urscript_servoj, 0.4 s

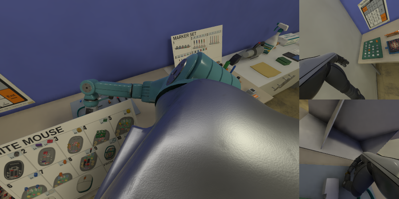R joints 31 33 -26 82 76 -90 -83, 429 -229 826, 0 0 -100, -19 98 0, 1, tips 18 34 106, 19 56 108, 7 44 66. L joints 8 80 33 115 82 -92 20, 399 459 1183, 0 0 -100, -100 0 0, 96, tips 15 12 123, 21 -106 124, 4 -106 125. Torso joints 347. Base. Head -69 51. Camera 82 -71 1397, 23 -59 -78, -93 -36 0
servoj([0.5483, 0.5696, -0.4539, 1.4312, 1.3218, -1.5706, -1.4437]) # right
rq_move(254) # right
set_thumb([0.018, 0.034, 0.106]) # right
set_index([0.019, 0.056, 0.108]) # right
set_middle([0.007, 0.044, 0.066]) # right
servoj([0.1446, 1.4007, 0.5714, 2.0085, 1.4298, -1.6016, 0.3420]) # left
rq_move(0) # left
set_thumb([0.015, 0.012, 0.123]) # left
set_index([0.021, -0.106, 0.124]) # left
set_middle([0.004, -0.106, 0.125]) # left
set_torso([0.347])
set_base([0.000, 0.000, 0.0000])
set_head([-1.2028, 0.8915])

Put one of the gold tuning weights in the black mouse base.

servoj([0.5399, 0.6168, -0.4151, 1.5410, 1.3581, -1.6115, -1.3545]) # right
rq_move(255) # right
set_thumb([0.019, 0.037, 0.104]) # right
set_index([0.020, 0.050, 0.105]) # right
set_middle([0.007, 0.044, 0.063]) # right
servoj([0.1448, 1.4004, 0.5720, 2.0093, 1.4297, -1.6023, 0.3425]) # left
set_base([0.000, 0.000, 0.0003])
